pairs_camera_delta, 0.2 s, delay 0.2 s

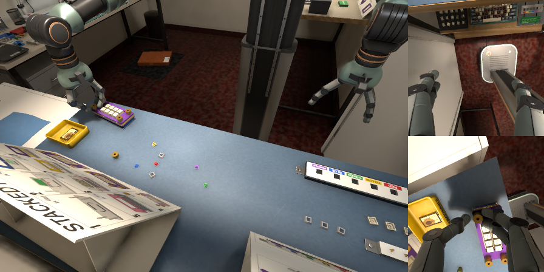R -370 -102 676, 4 67 75, 64 -59 49, 20, tips 0 -19 146, 12 18 146, -12 18 146. L 402 -83 605, 3 66 75, -87 -35 34, 126, tips 0 75 145, 12 -74 147, -12 -74 147. Base. Camera 471, -3 -67 -75

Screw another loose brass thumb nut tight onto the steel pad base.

R: position x=+0 y=+0 z=+0 grip=-20 thumb thumb_x=+0 thumb_y=+6 thumb_z=+0 index index_x=+0 index_y=-6 index_z=+0 middle middle_x=+0 middle_y=-3 middle_z=-1 | L: position x=+0 y=+0 z=+0 | base forward=+0 left=+0 turn_left=+0.0
